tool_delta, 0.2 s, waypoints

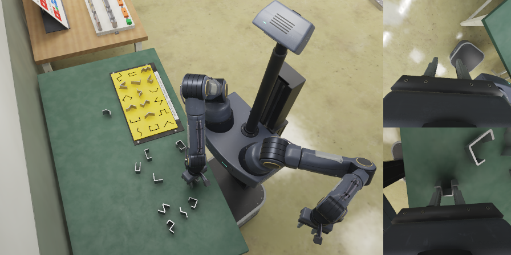R 90 1428 627, -1 100 0, -77 0 -63, 28. L 521 1260 367, 0 100 1, -91 0 41, 45. Base. Camera 1457, 5 84 54, 100 -6 0

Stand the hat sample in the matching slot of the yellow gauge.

R499500479500500500472 L500500500 B500500500
